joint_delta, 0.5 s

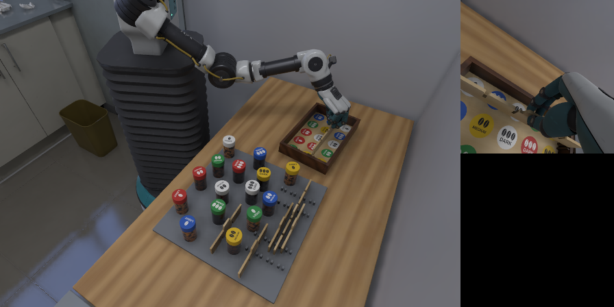R joints 47 -3 61 -24 -74 35, 668 -262 98, 0 -2 -100, 84 -55 1, 0, tips 15 40 125, 24 55 126, 7 56 125, -10 43 56, -22 42 51. Torso joints 343. Base. Camera 406 -1070 757, -8 69 -72, 99 11 0

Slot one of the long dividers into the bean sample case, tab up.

R493500486497519508500t503513496i499493498m499495497r500499501l500500500 B500500500
